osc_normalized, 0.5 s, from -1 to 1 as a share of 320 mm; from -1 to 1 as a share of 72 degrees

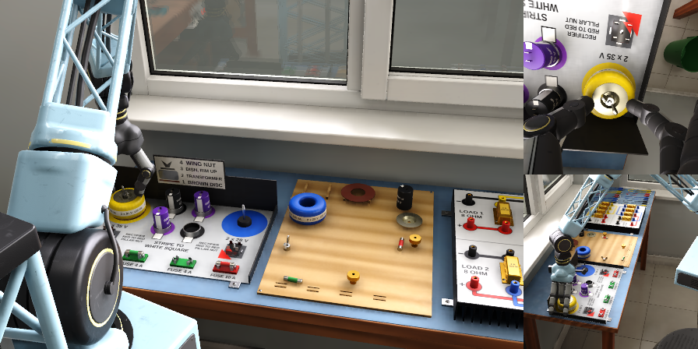R 603 411 66, -2 3 -100, -36 93 4, 46, tips 0 -36 176, 30 122 159, 0 33 178, -30 123 159. Base. Camera -294 -512 841, 73 44 -52, 49 -87 -4

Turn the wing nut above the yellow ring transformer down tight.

[0.000, -0.001, -0.001, 0.000, 0.000, -0.045, 0.81, 0.000, 0.044, 0.000, 0.000, -0.003, 0.003, 0.000, -0.044, 0.000, 0.000, 0.000, 0.000, 0.001, 0.000, -0.001]
